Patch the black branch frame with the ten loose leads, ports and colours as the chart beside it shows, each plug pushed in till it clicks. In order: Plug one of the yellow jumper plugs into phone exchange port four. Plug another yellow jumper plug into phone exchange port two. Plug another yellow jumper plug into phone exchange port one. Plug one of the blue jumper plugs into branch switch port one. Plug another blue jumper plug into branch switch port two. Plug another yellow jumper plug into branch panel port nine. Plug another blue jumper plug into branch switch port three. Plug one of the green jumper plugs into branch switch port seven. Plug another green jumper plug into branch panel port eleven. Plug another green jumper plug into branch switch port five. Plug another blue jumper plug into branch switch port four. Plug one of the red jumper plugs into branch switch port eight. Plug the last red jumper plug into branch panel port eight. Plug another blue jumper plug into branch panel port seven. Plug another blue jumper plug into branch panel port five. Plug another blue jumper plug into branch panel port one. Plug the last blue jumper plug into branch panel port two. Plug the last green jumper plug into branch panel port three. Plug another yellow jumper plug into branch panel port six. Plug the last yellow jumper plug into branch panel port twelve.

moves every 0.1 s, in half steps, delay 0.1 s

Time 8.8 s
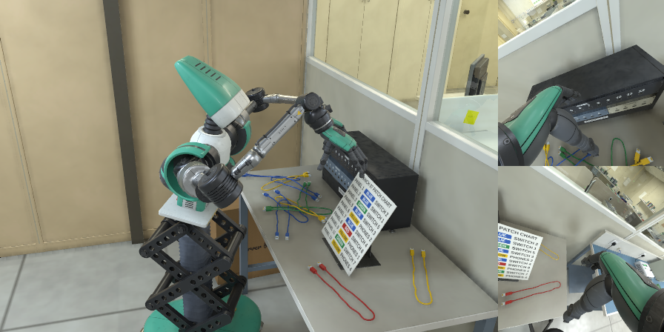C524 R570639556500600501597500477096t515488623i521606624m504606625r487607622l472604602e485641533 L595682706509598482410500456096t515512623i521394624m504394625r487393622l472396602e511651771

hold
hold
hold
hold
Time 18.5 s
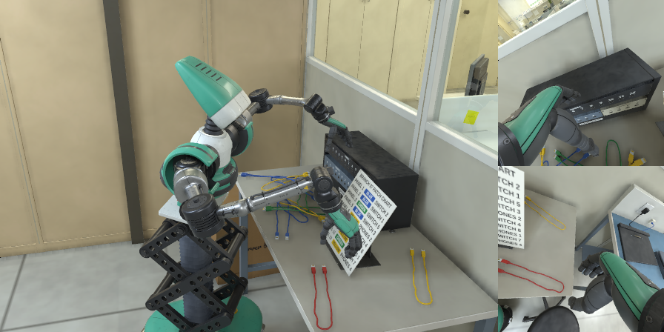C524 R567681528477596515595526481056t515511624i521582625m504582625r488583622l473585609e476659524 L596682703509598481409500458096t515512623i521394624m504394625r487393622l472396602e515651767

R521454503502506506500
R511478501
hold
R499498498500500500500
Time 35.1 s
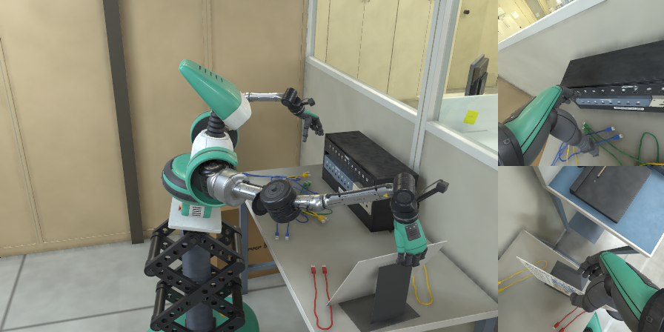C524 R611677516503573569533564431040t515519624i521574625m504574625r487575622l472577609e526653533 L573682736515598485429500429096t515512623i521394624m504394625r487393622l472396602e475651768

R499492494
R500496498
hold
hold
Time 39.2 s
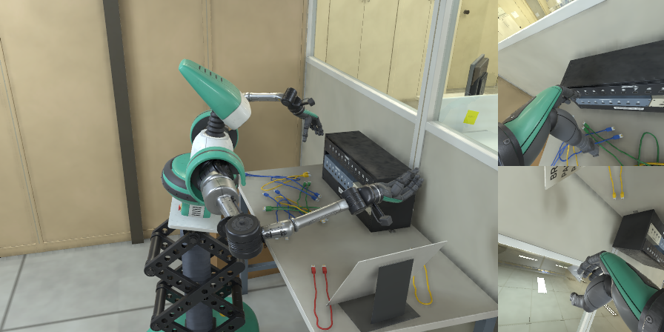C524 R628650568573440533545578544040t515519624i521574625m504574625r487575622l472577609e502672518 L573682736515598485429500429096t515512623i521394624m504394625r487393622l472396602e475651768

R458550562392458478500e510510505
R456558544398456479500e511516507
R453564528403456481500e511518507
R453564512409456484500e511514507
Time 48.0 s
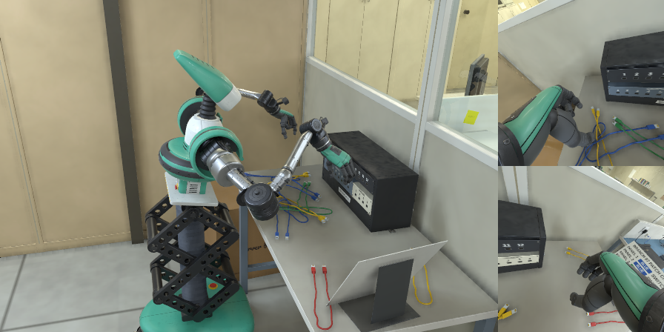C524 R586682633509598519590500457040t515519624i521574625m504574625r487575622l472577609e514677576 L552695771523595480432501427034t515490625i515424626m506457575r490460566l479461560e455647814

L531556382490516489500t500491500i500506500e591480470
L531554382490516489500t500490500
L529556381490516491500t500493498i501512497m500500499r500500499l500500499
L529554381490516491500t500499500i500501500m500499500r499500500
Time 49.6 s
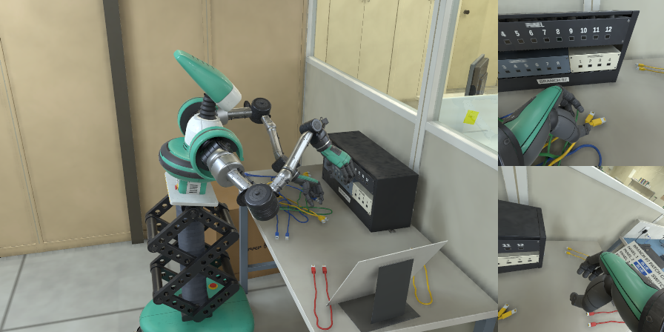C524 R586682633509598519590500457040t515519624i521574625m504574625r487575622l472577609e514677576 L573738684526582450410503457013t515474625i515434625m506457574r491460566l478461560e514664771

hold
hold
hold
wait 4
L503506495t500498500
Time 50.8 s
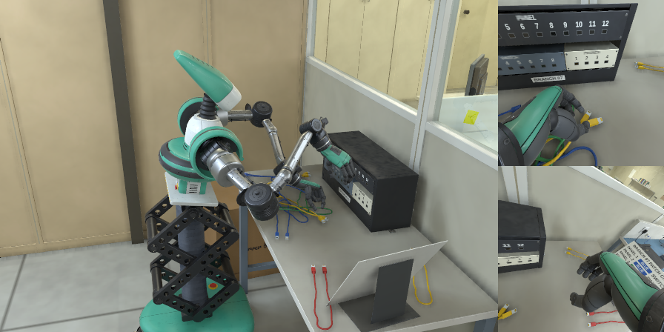C524 R586682633509598519590500457040t515519624i521574625m504574625r487575622l472577609e514677576 L576742680527582450410504458008t516469624i516435625m506457574r491460566l479461559e516668767

L509538480t500499500i500504500m500500501r499500500l499500500
L505530489t500499501i500502501m500500501r500500501l500500501
L503518495t499501502i499500502l500500501
L501510498t499504501i500503501l501500500
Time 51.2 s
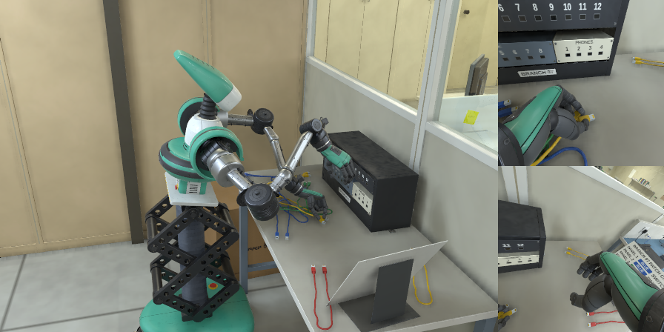C524 R586682633509598519590500457040t515519624i521574625m504574625r487575622l472577609e514677576 L578750676527582449409504459003t516466624i516440625m506456574r490460565l478461559e517674761

Lt500496499i501506498m500500499
L502502501t501489496i502510495m500500497r500500497l501500497
L503502503i501507496
L503502503t501487496i501508497m500500497r500500497
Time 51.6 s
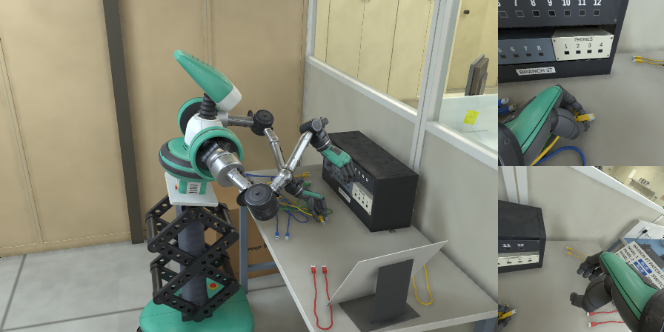C524 R586682633509598519590500457040t515519624i521574625m504574625r487575622l472577609e514677576 L578752676527582449409504459003t515467624i516442625m506456573r490460566l479461559e517675761

L501502502i501509498m500500497r500500497l501500497
Lt501488496i502511497m500500497
Lt501486495i502514495m500500497r500500497
Lt501483495i503516494m500500497r500500497l500500498
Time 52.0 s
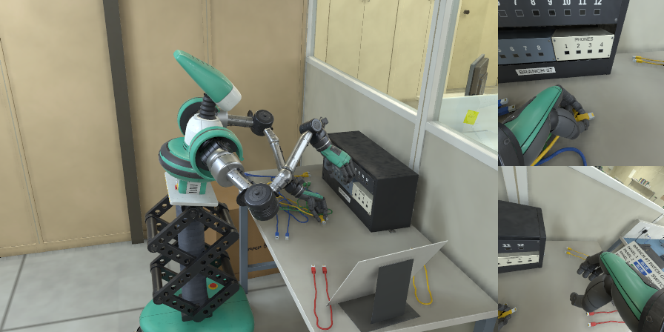C524 R586682633509598519590500457040t515519624i521574625m504574625r487575622l472577609e514677576 L578752676527582449409504459002t516465624i516441625m506456569r491460561l480461555e517675761

Lt501481494i503519493m500500497l500500498
Lt501479492i503521491m500500497r499499497
L500498500t502477491i503522490m500500497l500499498
L500492500m500500497
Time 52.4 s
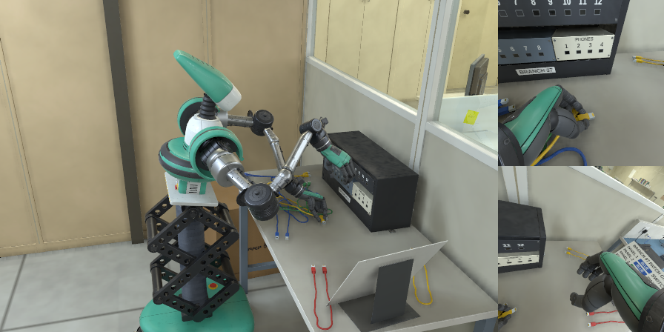C524 R586682633509598519590500457040t515519624i521574625m504574625r487575622l472577609e514677576 L578752676527582449409504459001t516465624i516442625m506456566r491460558l479461553e517675761

L502482501498498499500m500499498r500499499
L505472505499492498500
L509470513499482498500r500498499l500499499
L519480522497468497500
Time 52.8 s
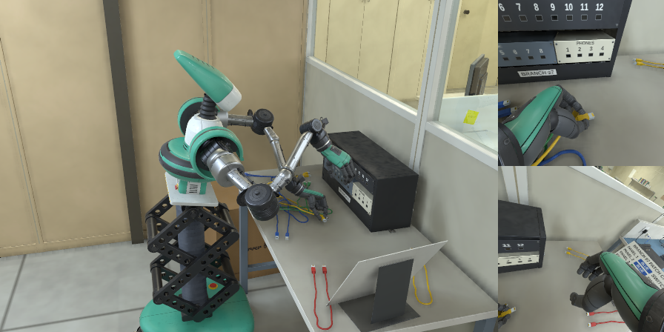C524 R586682633509598519590500457040t515519624i521574625m504574625r487575622l472577609e514677576 L579749676528581449410504456001t516465624i516442625m507455563r490459557l479460552e517674762

L525492529495456497500
L529500532495450497500
L530502535495448497500
L531502533495448497500
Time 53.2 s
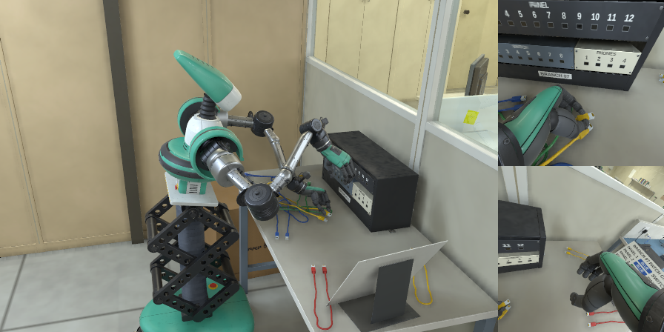C524 R586682633509598519590500457040t515519624i521574625m504574625r487575622l472577609e514677576 L585746682544579457426504433001t516465624i516442625m507455563r490457556l478459551e517676759

L527506530497454495500
L520516520499468498500e496532468
L512526511499480498500e491540479
L505524505e490536489
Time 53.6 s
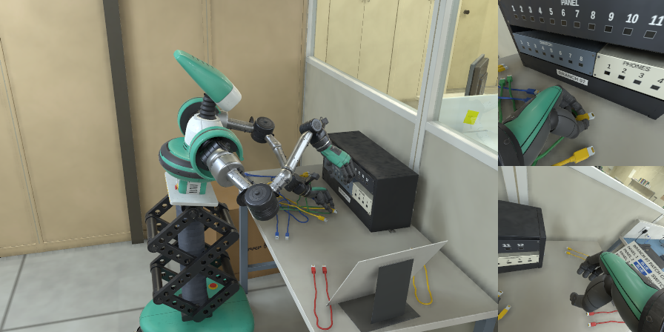C524 R586682633509598519590500457040t515519624i521574625m504574625r487575622l472577609e514677576 L591748689557577470450504413001t516465624i516442625m507455563r490457556l478459551e517682752

L499518502e493526496
L499508502500500500500
hold
hold
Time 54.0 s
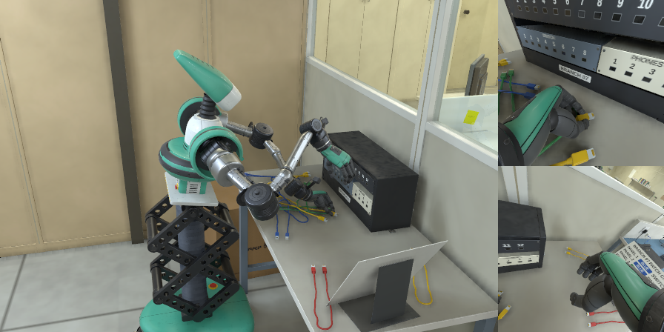C524 R586682633509598519590500457040t515519624i521574625m504574625r487575622l472577609e514677576 L591752689558576472454503411001t516465624i516442625m507455563r490457556l478459551e516687750

Lt502479492i504520492l500499500
Lt500490497i501509497
Lt500501500i498500500l500501500
Li494499500l500501500
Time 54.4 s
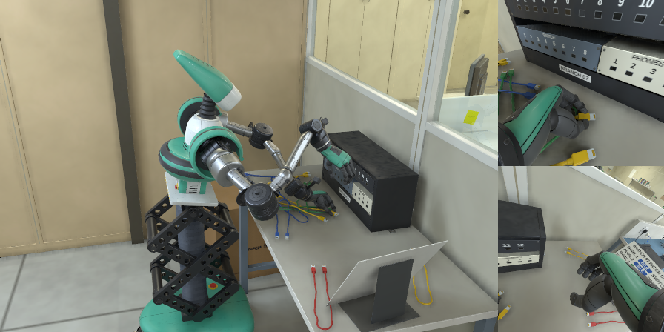C524 R586682633509598519590500457040t515519624i521574625m504574625r487575622l472577609e514677576 L591752689558576472454503411001t515465624i522442625m507455563r490457556l478458551e516687750

Lt501502500i499499499
Lt500502500i499499499
Lt500504500i499497499
Lt499508500i498493500m500502503r500500503l500500503
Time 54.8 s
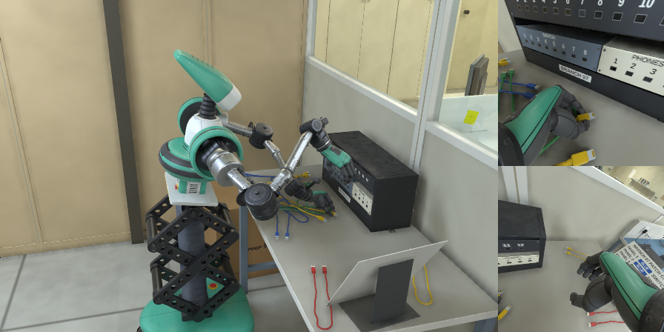C524 R586682633509598519590500457040t515519624i521574625m504574625r487575622l472577609e514677576 L591752690558576472454503411005t516467624i517439625m507455563r490457556l478459551e516687750

Lt499508500m500501504r500501504l501501503
Lt499507500m500501507r500502507l501502506
Lt499505500r500501504l501500504
Lr500499503l500500503
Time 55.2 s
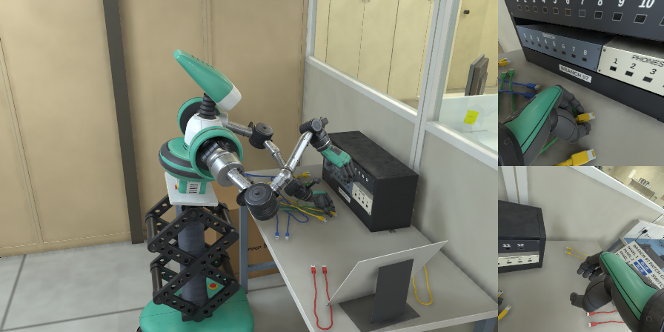C524 R586682633509598519590500457040t515519624i521574625m504574625r487575622l472577609e514677576 L591752690558576472454503411015t516474624i515432625m507456567r490459560l478460554e516687750

Li500501500m500500502r500500502l500500502
L496494501t498501500m500500502r500500502l501501503
L488484505m500500502l500500502e506482510
L478472507t499498500m500500502r500501501l500500501e509466515
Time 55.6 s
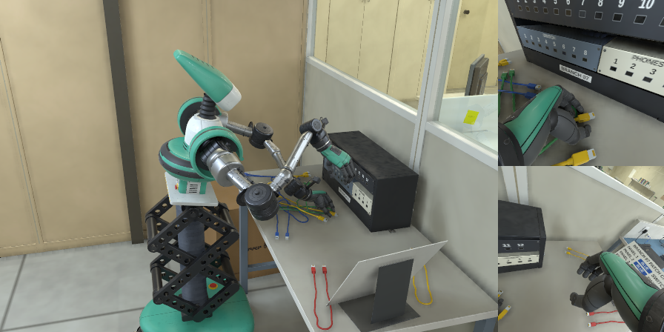C524 R586682633509598519590500457040t515519624i521574625m504574625r487575622l472577609e514677576 L591751690558576472454503411017t514477624i515432625m507457571r490459564l479461559e516687751

L465462505501498502500t501497500m500500502r500501501e508464519
L456462495504496507500m499500502
L451468483506494510500r500500501
L448474470507494512500e503504482
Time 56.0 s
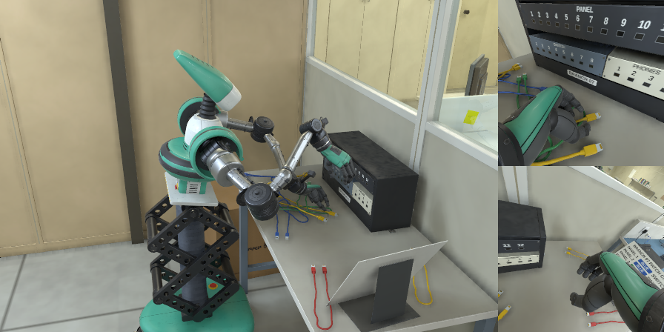C524 R586682634509598519590500457040t515519624i521574625m504574625r487575622l472577609e514677576 L583744690557578475455503411014t515474624i515433625m506457573r490460565l478461559e517681754

L447476467507492514500e495526478
L454482471505492512500e493534480
L468484479504494507500e494524482
L482492489e497514489
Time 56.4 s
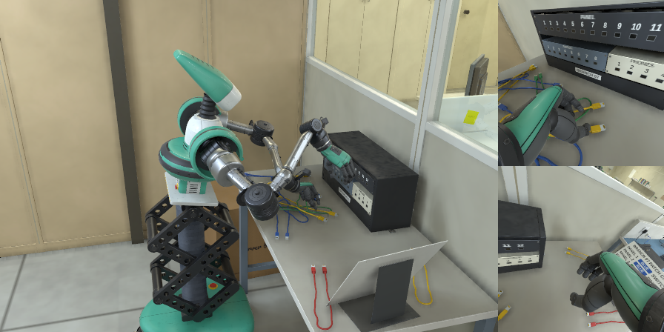C524 R586682633509598519590500457040t515519624i521574625m504574625r487575622l472577609e514677576 L573740684551584481460504409014t515474624i515433625m506457574r490460566l478461559e517684750

hold
L499500498
hold
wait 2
L505506497499504502500
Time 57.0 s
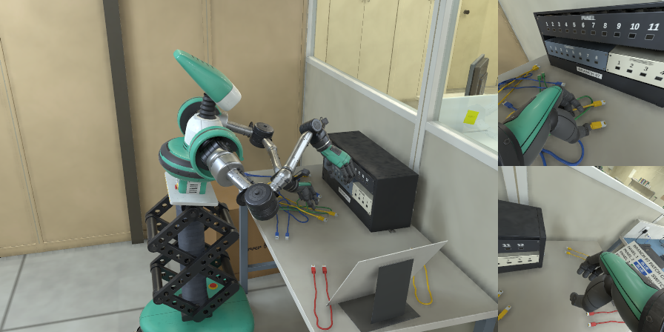C524 R586682633509598519590500457040t515519624i521574625m504574625r487575622l472577609e514677576 L572739683551584482460504408014t515474624i515433625m506457574r490460566l478461559e516686749

L510514494499506502500e496516501
L517526490499510502500e492528498
L522534487500514500500e493526496
L520534487500512500500e494516492
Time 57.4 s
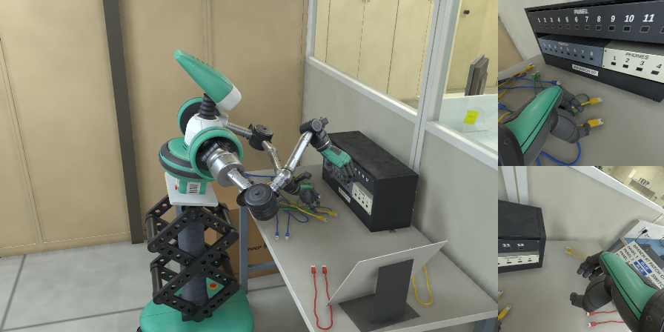C524 R586682633509598519590500457040t515519624i521574625m504574625r487575622l472577609e514677576 L574743682548585479455503411014t515474624i515433625m506457574r490460566l478461559e515688748

L513530489500508500500e492520492
L506522491e489524493
L503516495e491522496
Le494512498
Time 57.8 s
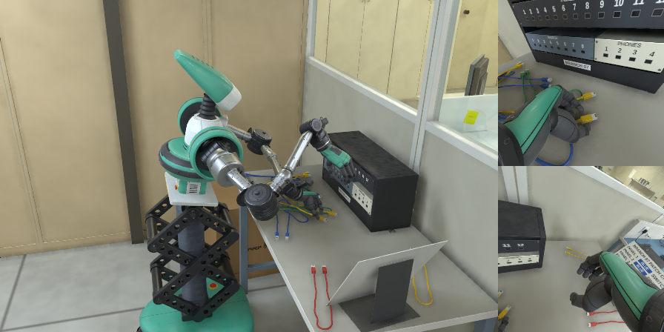C524 R586682633509598519590500457040t515519624i521574625m504574625r487575622l472577609e514677576 L577749679547585477451503413014t515474624i515433625m506457574r490460566l478461559e514693747

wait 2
L500500500
hold
L500502500
L501504502
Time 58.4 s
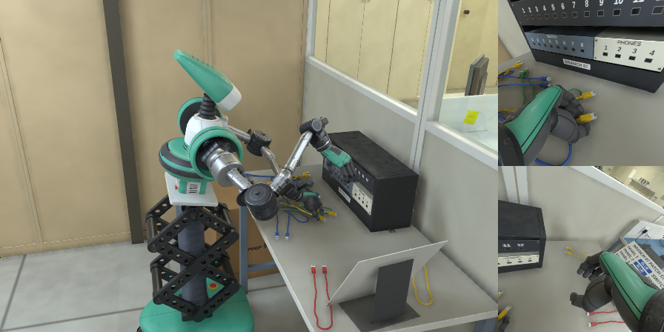C524 R586682633509598519590500457040t515519624i521574625m504574625r487575622l472577609e514677576 L577749679547585477451503413014t515474624i515433625m506457574r490460566l478461559e513694746

L501506502
L501506502
L502506501
L502506501
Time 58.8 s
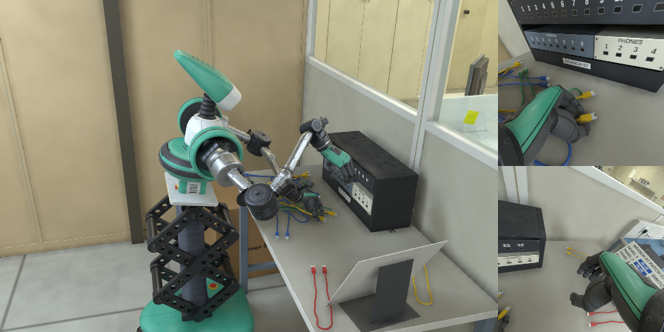C524 R586682633509598519590500457040t515519624i521574625m504574625r487575622l472577609e514677576 L577751680547585477451503413014t515474624i515433625m506457574r490460566l478461559e513695746

L502506501
L502506501
L500500500
hold
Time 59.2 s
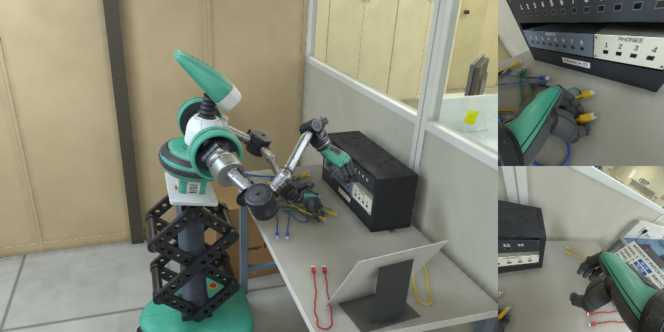C524 R586682633509598519590500457040t515519624i521574625m504574625r487575622l472577609e514677576 L578751679548585476451503413014t515474624i515433625m506457574r490460566l478461559e513695746

Lt499500501
hold
hold
hold
L498498499t499497500i500501500
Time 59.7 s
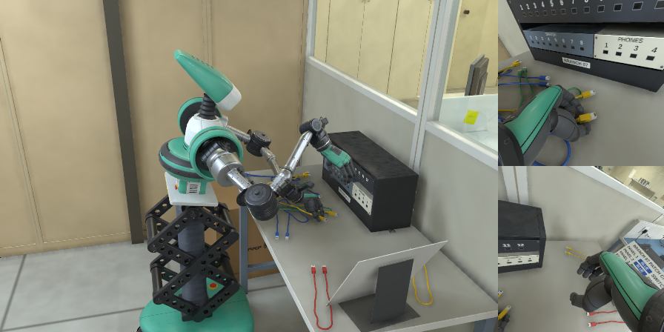C524 R586682633509598519590500457040t515519624i521574625m504574625r487575622l472577609e514677576 L578751679547585476451503413013t515473625i515433625m506457574r490460566l478461559e513695746

L498496499500502500500t499494499i500504500
L498496499
Lt500495500i500505500
Li500505500
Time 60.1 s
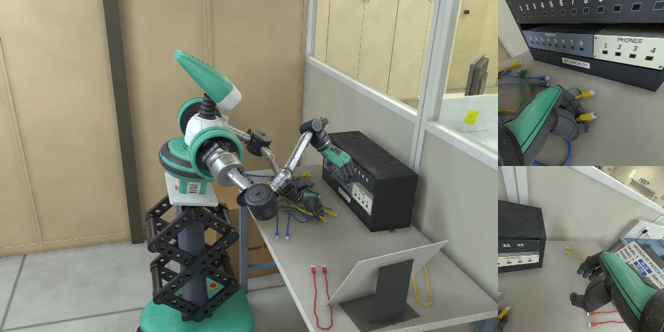C524 R586682633509598519590500457040t515519624i521574625m504574625r487575622l472577609e514677576 L577751679547585476450503413007t515468624i515436625m506457574r490460566l478461559e513695746

L500500500t500497500i500505500
L500502500t500496500i500505500
L500504500t500499500i500501500
Lt501490497i501509497m500500499r500500499l501500499
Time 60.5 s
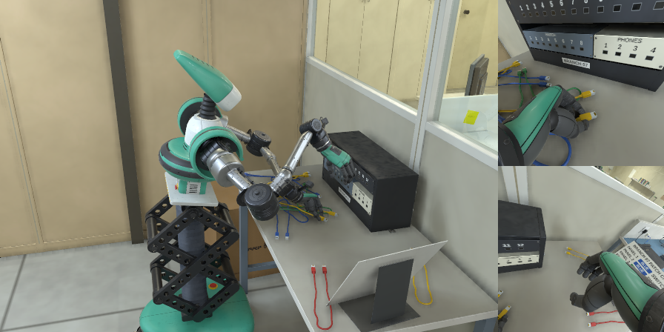C524 R586682633509598519590500457040t515519624i521574625m504574625r487575622l472577609e514677576 L577751679547585476450503413003t515466625i515440626m506457574r490460566l478461559e513695746

Lt502481493i503518493m501500497r500500497l501500497
Lt503476490i504523490
Lm500500497r500500497
Li502524490m500500497r500500497l501500498
